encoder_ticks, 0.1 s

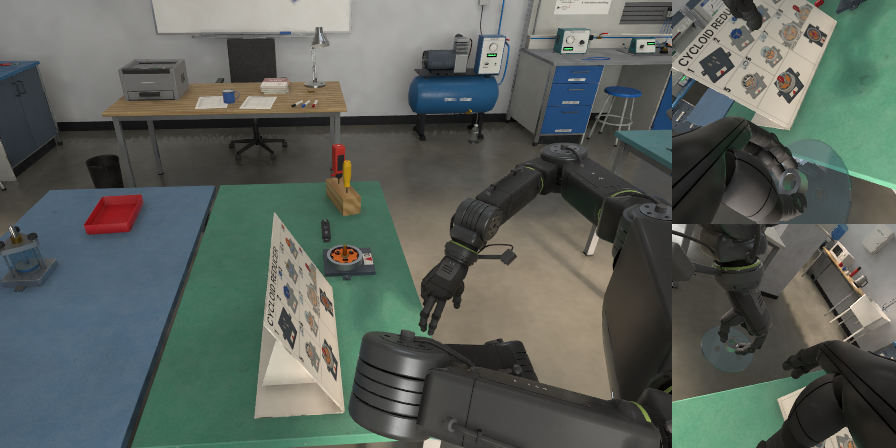R joints 86 72 -94 137 84 -48 0, 372 -152 240, 0 0 -100, 42 91 0, 81, tips 12 -10 103, 20 89 104, 5 89 105, -8 34 55, -19 34 49. L joints 95 7 -126 130 36 -81 128, 345 -21 134, 0 0 -100, -98 18 0, 20, tips 12 -21 104, 20 -53 105, 6 -53 105, -8 -35 48, -18 -35 44. Torso joints 795. Base. Camera 322 553 854, 31 -80 -51, -93 -36 0
3028,2868,975,3603,2998,1497,2044,81,12,-10,103,20,89,104,5,89,105,-8,34,55,-19,34,49,3125,2129,618,3527,2461,1125,3505,20,12,-21,104,20,-53,105,6,-53,105,-8,-35,48,-18,-35,44,795,0,0,2048

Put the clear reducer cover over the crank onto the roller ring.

3028,2865,975,3602,2997,1496,2046,81,12,-10,103,20,89,104,5,89,105,-9,34,55,-18,34,48,3125,2131,617,3527,2460,1128,3504,5,13,-29,103,20,-50,104,5,-50,104,-8,-35,48,-17,-34,45,795,-18,-50,2105
